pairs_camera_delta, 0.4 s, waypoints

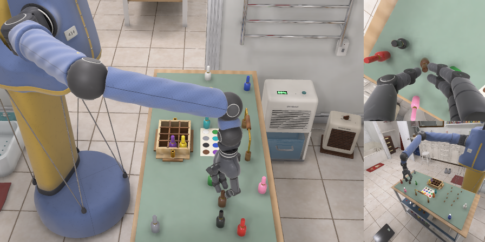R 152 242 1574, 1 76 65, -52 -55 65, 13, tips 0 -19 177, 15 17 178, -15 18 178. Base. Camera 1309, 0 -75 -66

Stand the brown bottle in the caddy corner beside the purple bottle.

position x=+1 y=+8 z=+9 rotation rx=+0.0 ry=+0.1 rz=-0.1 grip=-13 thumb thumb_x=+0 thumb_y=+7 thumb_z=-3 index index_x=+0 index_y=-7 index_z=-3 middle middle_x=+0 middle_y=-6 middle_z=-2 | base forward=+0 left=+0 turn_left=+0.0
